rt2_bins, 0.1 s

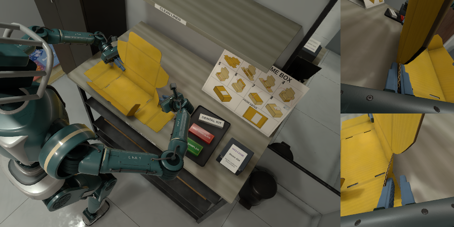R 553 -181 54, 20 74 -64, 97 -21 7, 13. L 562 98 44, -4 -95 -32, -98 -3 20, 3. Base. Camera -31 -596 1095, 45 27 -85, 64 -76 9

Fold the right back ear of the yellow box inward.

0 123 134 129 122 125 114 223 128 128 128 128 128 128 255 128 128 128
